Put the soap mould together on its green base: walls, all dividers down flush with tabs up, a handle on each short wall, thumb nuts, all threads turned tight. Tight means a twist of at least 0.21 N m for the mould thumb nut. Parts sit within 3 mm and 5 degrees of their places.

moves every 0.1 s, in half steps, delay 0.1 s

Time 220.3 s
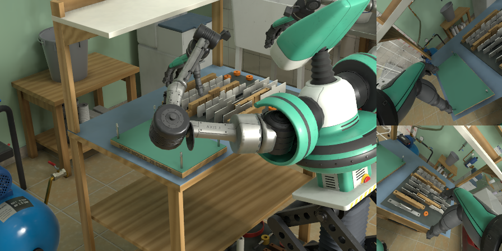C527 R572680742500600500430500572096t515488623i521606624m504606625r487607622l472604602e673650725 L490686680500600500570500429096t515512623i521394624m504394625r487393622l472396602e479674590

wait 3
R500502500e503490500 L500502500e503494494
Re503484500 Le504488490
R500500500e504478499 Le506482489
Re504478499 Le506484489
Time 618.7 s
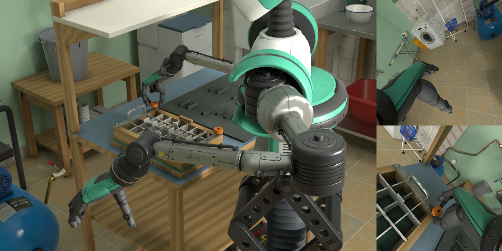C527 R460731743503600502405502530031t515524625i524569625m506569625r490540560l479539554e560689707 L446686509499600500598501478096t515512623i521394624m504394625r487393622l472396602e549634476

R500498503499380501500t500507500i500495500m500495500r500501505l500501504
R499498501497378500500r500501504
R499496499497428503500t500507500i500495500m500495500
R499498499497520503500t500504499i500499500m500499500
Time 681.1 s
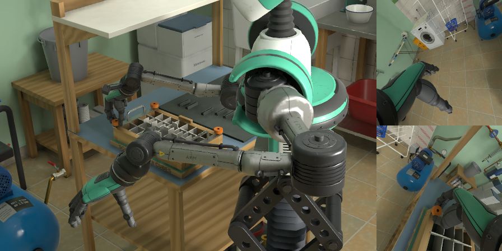C527 R428731710501600499441501581023t514527625i524564626m507564625r490540558l479540553e527694684 L446686509499600500598501478096t515512623i521394624m504394625r487393622l472396602e549634476

R497498497503604497500t499500500i500501500m500501500
R499498499503518497500t500499500i500502500m500502500
R500498500501430499500t501499500i500503500m500502500
R503500503500386500500t501498500i500503500m500502500
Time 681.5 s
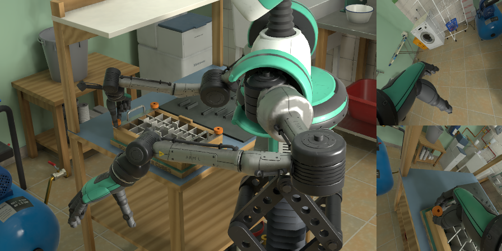C527 R428731709501600500496500600026t513526625i524566626m507567625r491540559l479540554e514688678 L446687509499600500598500478096t515512623i521394624m504394625r487393622l472396602e549634476

R503498503500376500500t500497500i500503500m500503500
R500498500500374500500t500498500m500501500
R499500499499376501500i500502500r500500502l500500501
R499500499499380501500t501501500i500501500r500500503l501499502
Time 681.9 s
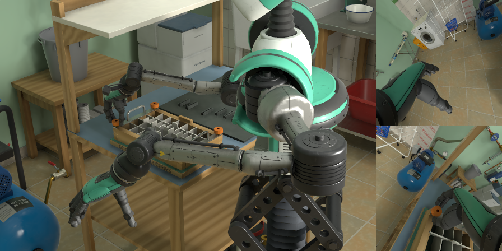C527 R428731709502600501423501563032t514523625i524570626m507569625r491540559l479540554e530693691 L446686509499600500598501478096t515512623i521394624m504394625r487393622l472396602e549634476

R499498501499384501500m500501500r500500504l501499503
R500496503497386503500i500499499r499501503
R500498503496388501500t500503499i500497499m500499500r499500504l500500503
R500498503496392501500t500507500i500494500m500495500
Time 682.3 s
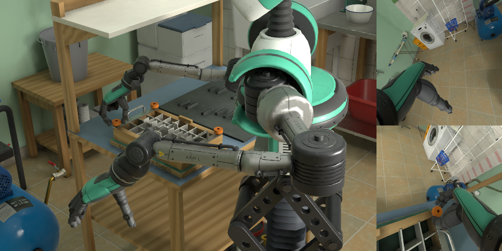C527 R428731709502600502401503485031t515524625i524570626m507570625r490540564l479539557e533686702 L446686509499600500598501478096t515512623i521394624m504394625r487393622l472396602e549634476

R497496500496398501500t500506500i500496500l500500502
R499496499499410501500t501500500i500495500m500495500
R499496499499446501500t500503499i499498500m500499500
R500496497497480500500t499509498i499497499m500499499r500501498l500500499
